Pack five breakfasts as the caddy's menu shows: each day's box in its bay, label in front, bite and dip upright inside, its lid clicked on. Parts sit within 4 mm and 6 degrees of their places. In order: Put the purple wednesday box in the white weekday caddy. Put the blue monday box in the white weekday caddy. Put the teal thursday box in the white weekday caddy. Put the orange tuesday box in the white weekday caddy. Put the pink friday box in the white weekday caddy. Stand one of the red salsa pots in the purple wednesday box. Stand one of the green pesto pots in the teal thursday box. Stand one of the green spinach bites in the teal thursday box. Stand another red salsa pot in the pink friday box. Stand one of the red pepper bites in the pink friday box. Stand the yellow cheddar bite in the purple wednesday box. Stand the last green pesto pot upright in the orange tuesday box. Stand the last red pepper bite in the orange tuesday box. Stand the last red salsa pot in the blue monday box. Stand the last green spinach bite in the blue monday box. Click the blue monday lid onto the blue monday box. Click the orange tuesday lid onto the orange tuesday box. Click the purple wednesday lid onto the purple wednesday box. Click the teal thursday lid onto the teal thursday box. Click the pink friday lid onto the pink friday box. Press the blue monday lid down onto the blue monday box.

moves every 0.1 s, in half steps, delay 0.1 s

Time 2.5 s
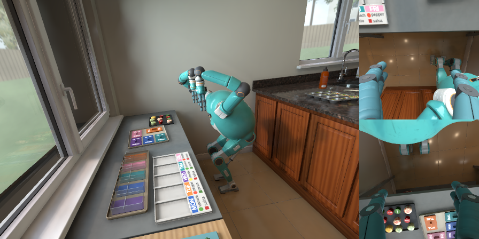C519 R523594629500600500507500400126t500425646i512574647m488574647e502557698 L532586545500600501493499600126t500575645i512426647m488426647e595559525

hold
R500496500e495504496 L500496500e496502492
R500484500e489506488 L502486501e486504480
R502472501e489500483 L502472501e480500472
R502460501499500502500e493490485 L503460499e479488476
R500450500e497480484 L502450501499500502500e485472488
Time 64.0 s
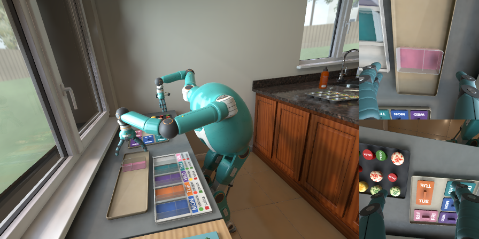C519 R452606621500600500534500406126t500425646i512574647m488574647e519540654 L418623472500600500401500485126t500583641i512418642m488418642e480577434

L499530499500502500500
L500550500500504500500
L500560500
L499554499501502501500
L499542499
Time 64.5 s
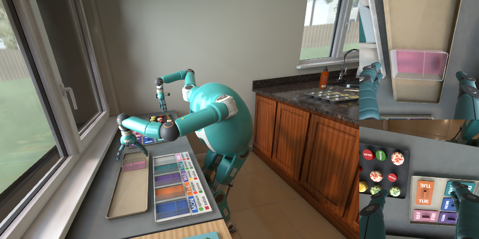C519 R452606621500600500534500406126t500425646i512574647m488574647e519540654 L417634472500600500401500487126t500583641i512418642m488418642e481584434

L500532500
L501526501
L500514500
L500504500
hold
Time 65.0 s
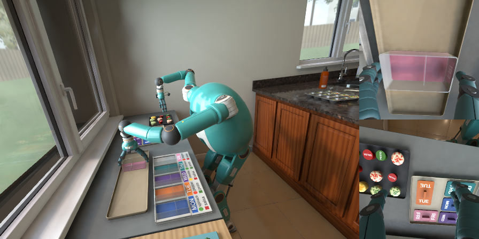C519 R452606621500600500534500406126t500425646i512574647m488574647e519540654 L417641472500600500401500488126t500583641i512418642m488418642e482586434

Lt500496503i500505503m500505503
Lt500488505i500513505m500513505
L500500500t500488504i500513504m500513504
Lt500490502i500512502m500511502
Lt500501500i500499500m500499500
Lt500496503i500500502m500500502
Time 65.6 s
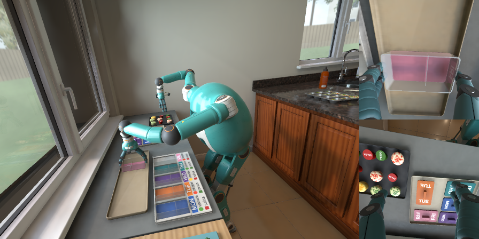C519 R452606621500600500534500406126t500425646i512574647m488574647e519540654 L417641472500600500401500488126t500577643i512427645m488427645e482586434

Lt500492505i500503503m500503503
Lt500491504i500506503
Lt500490504i500509503m500508503
Lt500489504i500509504m500509504
Lt500490504
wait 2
L500492500
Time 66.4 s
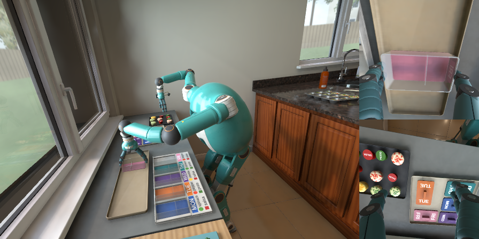C519 R452606621500600500534500406126t500425646i512574647m488574647e519540654 L417641472500600501401500488126t500577644i512424646m488425646e482586434

L500476500
L497448500
L500430500500504500500
L511438503499524499500
L523456505499546501500
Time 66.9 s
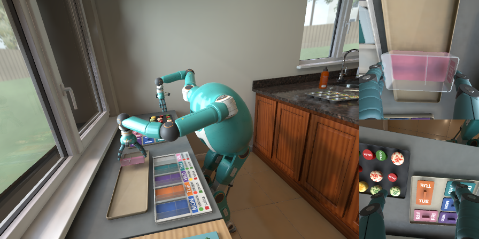C519 R452606621500600500534500406126t500425646i512574647m488574647e519540654 L418628472500600500400500495126t500577644i512425646m488425646e481580433

L530474506500556500500
L531486505500560500500t500489504m500507502
L531492508500562500500
L530494506501562501500
L530496506501562501500
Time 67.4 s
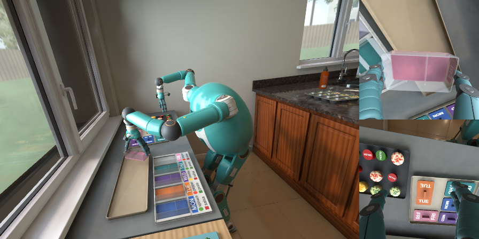C519 R452606621500600500534500406126t500425646i512574647m488574647e519540654 L427624474500600500413500550126t500577644i512425646m488425646e484578427

L533500506500560500500
L533500506500560500500
L531500505500562500500
L531500508500562500500
L531502508500560500500
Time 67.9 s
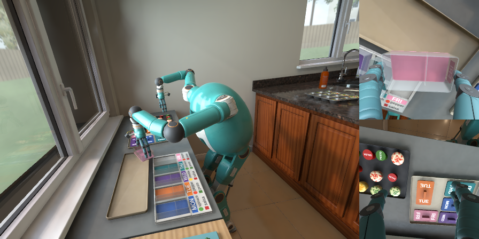C519 R452606621500600500534500406126t500425646i512574647m488574647e519540654 L436624475500600500456500590126t500577644i512425646m488425646e487578423

L531502508500560500500
L531500505500562500500
L531500505501562501500
L531500508501562501500
L531500508500560500500
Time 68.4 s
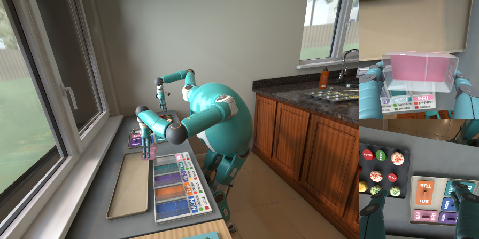C519 R452606621500600500534500406126t500425646i512574647m488574647e519540654 L445625477499600500513500599126t500577644i512425646m488425646e490578419

L531502508500560500500
L531502508500562500500
L533500506500562500500
L531500505500560500500
L530502506500560500500
